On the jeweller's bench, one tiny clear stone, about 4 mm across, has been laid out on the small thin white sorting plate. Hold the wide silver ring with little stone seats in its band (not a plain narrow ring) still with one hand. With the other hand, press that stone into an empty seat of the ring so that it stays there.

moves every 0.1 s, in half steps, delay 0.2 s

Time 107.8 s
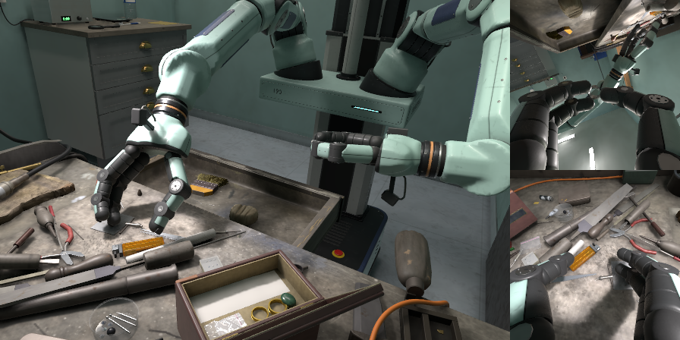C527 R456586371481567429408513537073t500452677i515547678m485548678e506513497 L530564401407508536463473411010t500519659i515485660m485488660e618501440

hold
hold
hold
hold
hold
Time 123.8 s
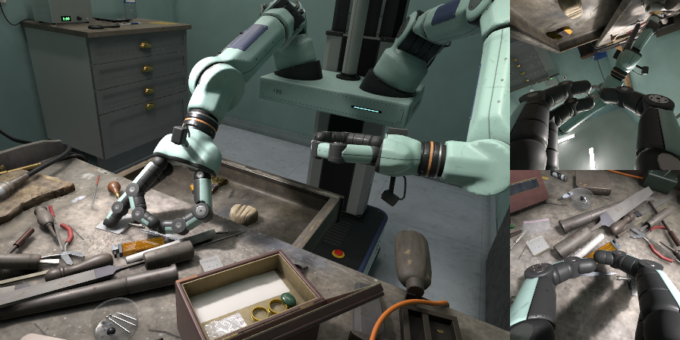C527 R467591368474570433405492529036t500491658i515507660m485591678e517520494 L530564401407508536463473411010t500519659i515485660m485488660e618501440

R509502501m500497501
Rm500498501
Rm500499500
R501502502m500500499
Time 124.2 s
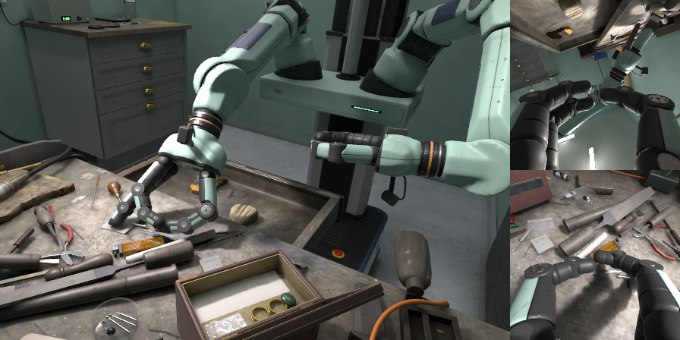C527 R469591368474570433405492529035t500491659i515507660m485591678e519519494 L530564401407508536463473411010t500519659i515485660m485488660e618501440

Rm500501499
hold
Rm500499501
Rm500498501
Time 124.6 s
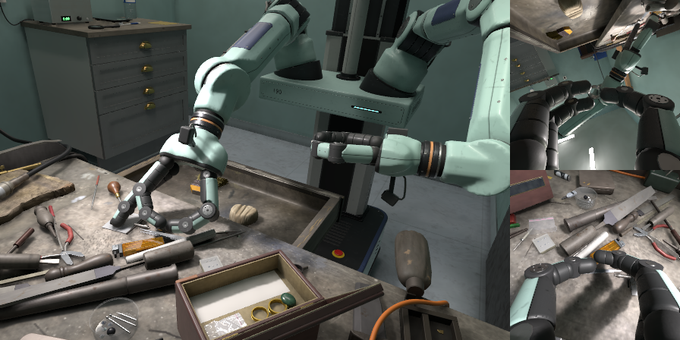C527 R469591368474570433405492529036t500491659i515507660m485592677e519518494 L530564401407508536463473411010t500519659i515485660m485488660e618501440

Rm500497502
R501502502m500497502
R500502506m500497502
R502502512m500496501
R504502516m500498500
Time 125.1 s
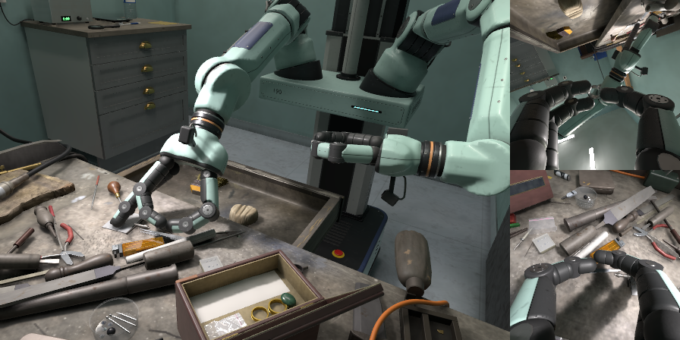C527 R469591369473570433405491529035t500491659i515507660m485591679e520517494 L530564401407508536463473411010t500519659i515485660m485488660e618501440

R507502519m500501499
R508502522m500501499
R508502527
R513502529
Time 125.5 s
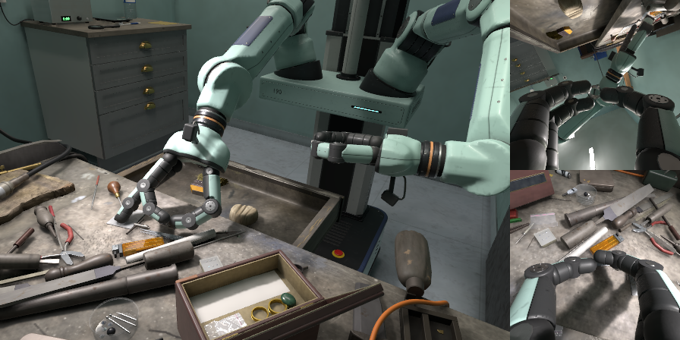C527 R470591373473570433405491529036t500491659i515507660m485592677e522510495 L530564401407508536463473411010t500519659i515485660m485488660e618501440

R516502530m500497502
R518500530m500497502
R518500530m500497502
R519502529m500496502
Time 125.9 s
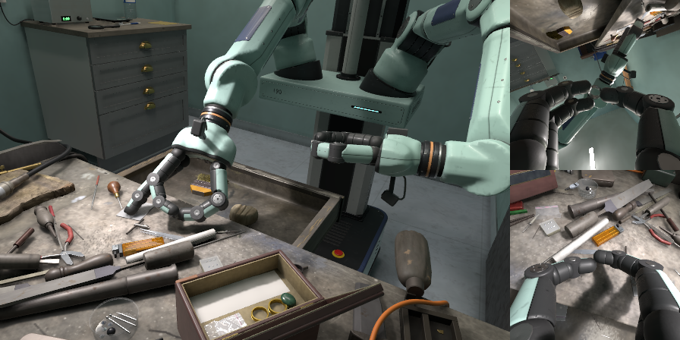C527 R473591380474569433405491529036t500491658i515507660m485592678e523500497 L530564401407508536463473411010t500519659i515485660m485488660e618501440

R517502528m500495502
R517502528
R516502526m500497501
R515502524
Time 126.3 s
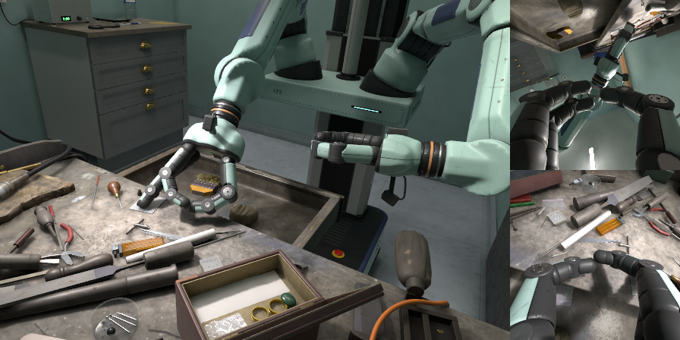C527 R476591385473569433405491529035t500491659i515507660m485591678e522492499 L530564401407508536463473411010t500519659i515485660m485488660e618501440

R512502521
R509502518
R507502514
R505502509
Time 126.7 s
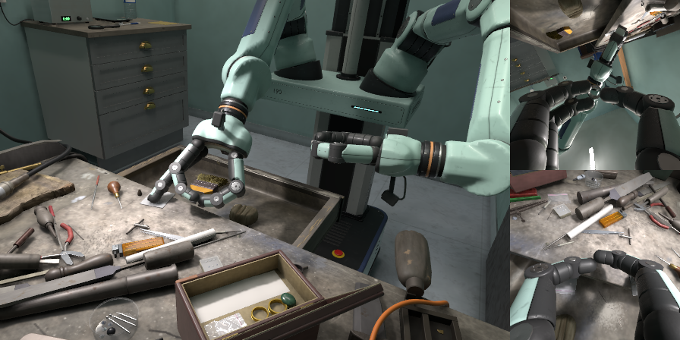C527 R479591390473569433405491529035t500491658i515507660m485590678e520487502 L530564401407508536463473411010t500519659i515485660m485488660e618501440

R504502505
R501502504
hold
hold
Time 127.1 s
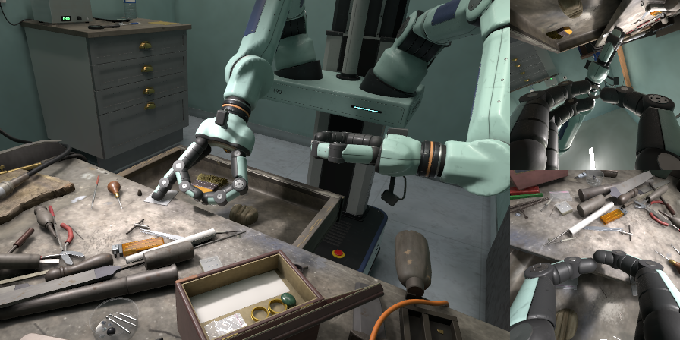C527 R480591391473570433405491529035t500491659i515507660m485591678e520485502 L530564401407508536463473411010t500519659i515485660m485488660e618501440

Li500506496
hold
R499502498
hold
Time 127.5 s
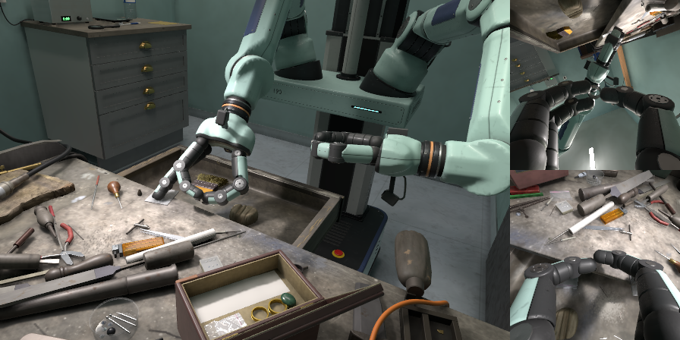C527 R480591391473570433405491529035t500491659i515507660m485590678e520485502 L530564401407508536463473411010t500519659i515485660m485488660e618501440

hold
hold
hold
hold
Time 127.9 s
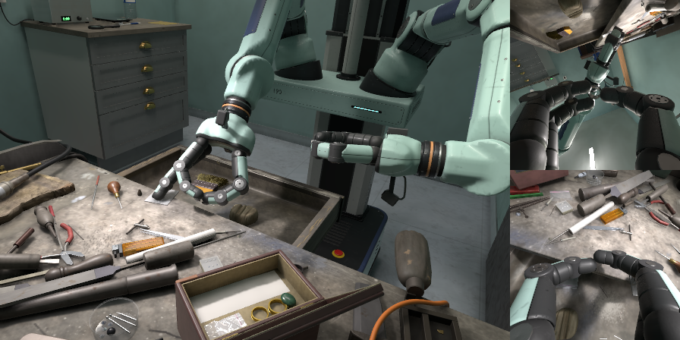C527 R480591391473570433405491529035t500491659i515507660m485591678e520485502 L530564401407508536463473411010t500519659i515485660m485488660e618501440

hold
Rm500498500
hold
hold
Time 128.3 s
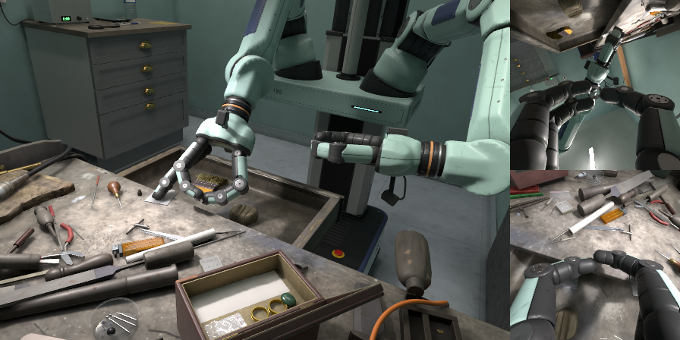C527 R480591391473570433405491529035t500491659i515507660m485591678e520485502 L530564401407508536463473411010t500519659i515485660m485488660e618501440

R500502500m500498501
R501502502
R501502504m500498501
hold
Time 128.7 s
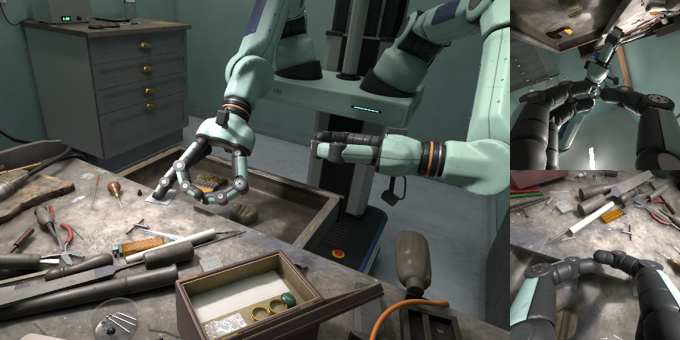C527 R481591391474570433405491529036t500491659i515507660m485591677e520485503 L530564401407508536463473411010t500519659i515485660m485488660e618501440

hold
R500500500
R500498500
R500494500
R497488499m500498500
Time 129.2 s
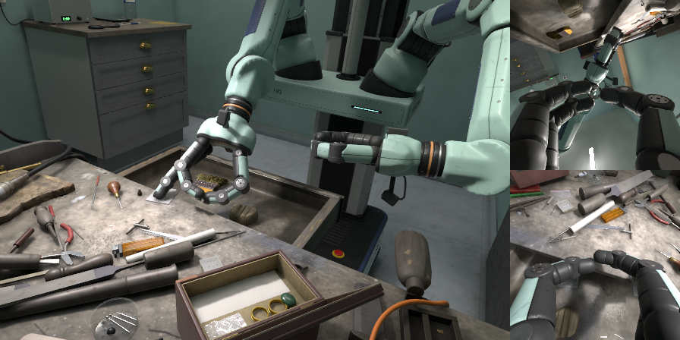C527 R481591392474570433405491529036t500491659i515507660m485591677e519484503 L530564401407508536463473411010t500519659i515485660m485488660e618501440

R497478499
R500472500
R503478501
hold
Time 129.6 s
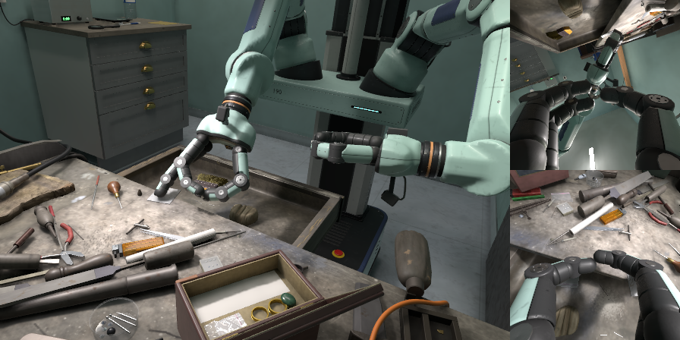C527 R481588392474570433405492529035t500491659i515507660m485589678e520482504 L530564401407508536463473411010t500519659i515485660m485488660e618501440

R498496501
hold
R500498500
Rt500501500m500497501
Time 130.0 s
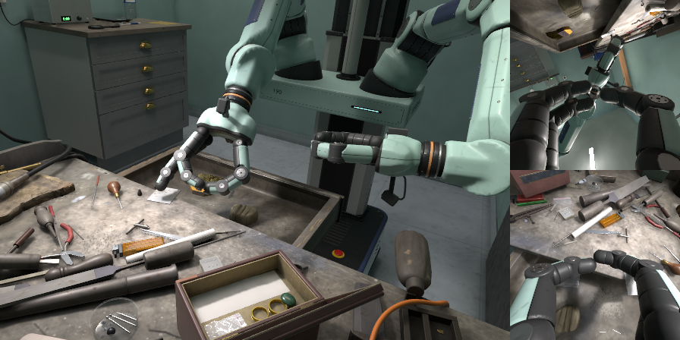C527 R481586392474570433405492529035t500491659i515507660m485589678e521481504 L530564401407508536463473411010t500519659i515485660m485488660e618501440

R498498501501502497500m500494501
R497496503503502497500t500501500m500494500
R496494506505502496500m500495500
R494494507505502496500m500496500
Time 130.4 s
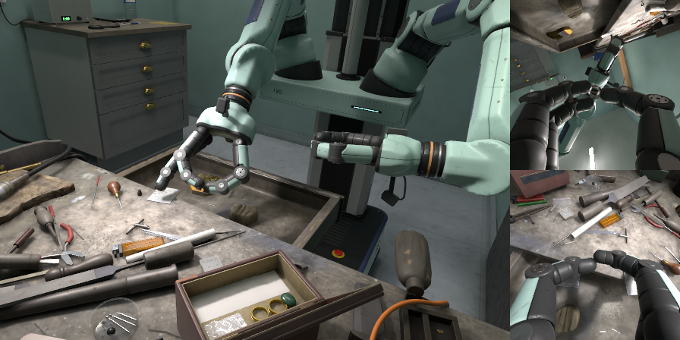C527 R481585392474571434405493530031t500491659i515507660m485584679e522481504 L530564401407508536463473411010t500519659i515485660m485488660e618501440

R494494507507504495500m500495500e531506497
R495494508507504495500e535508496
R496492508507502495500m500496500
R494490507507502495500t500499500m500496500
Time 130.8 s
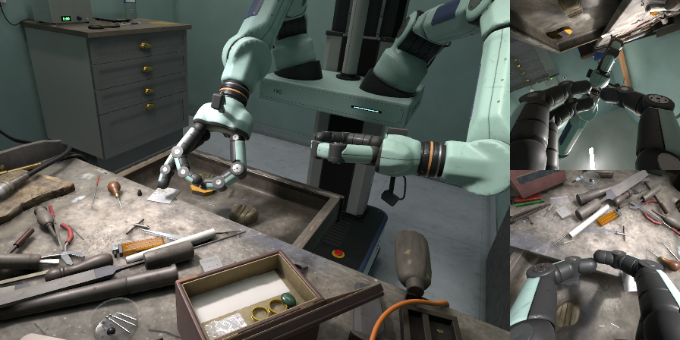C527 R480584394475574437405495531029t500491659i515507660m485578678e527482504 L530564401407508536463473411010t500519659i515485660m485488660e618501440

R494492507507504495500t500498500m500496500
R494494507507504495500t500497500m500496500
R494494507507502495500t500495500m500496500
R492494507507504495500t500490500m500496500
